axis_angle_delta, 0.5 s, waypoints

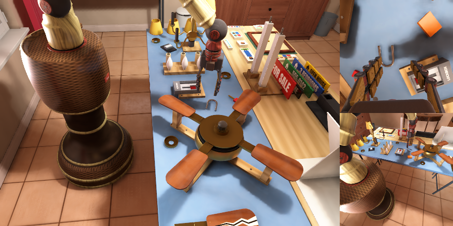R 731 -98 860, 1 0 -100, -99 12 -1, 68. Base. Camera 676 -960 1530, -10 71 -70, 99 15 2

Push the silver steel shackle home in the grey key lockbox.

position: 0.0 0.0 0.0
base: 3.8 0.7 -0.1
